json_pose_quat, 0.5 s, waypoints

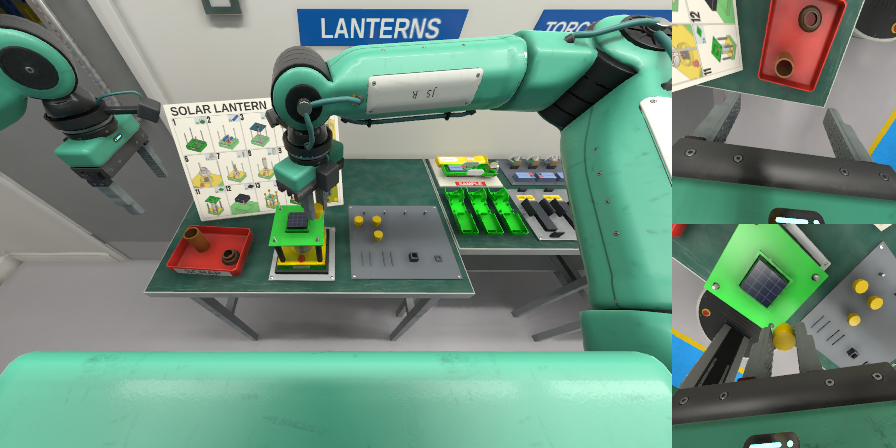R 418 40 194, 0 -1 -100, 78 -63 0, 23. L 446 362 216, 1 0 -100, -100 -1 -1, 90. Base. Head 0 52. Camera 130 2 513, 61 0 -79, 0 -100 0
{"right": {"position": [0.418, 0.040, 0.194], "rotation": [0.002, 0.902, 0.432, -0.003], "gripper": 0.023}, "left": {"position": [0.446, 0.362, 0.216], "rotation": [0.004, -0.711, 0.703, -0.003], "gripper": 0.090}, "base": [0.000, 0.000, 0.000], "head": [0.001, 0.906]}

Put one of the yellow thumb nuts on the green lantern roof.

{"right": {"position": [0.391, 0.126, 0.187], "rotation": [-0.002, 0.748, 0.664, 0.000], "gripper": 0.000}}
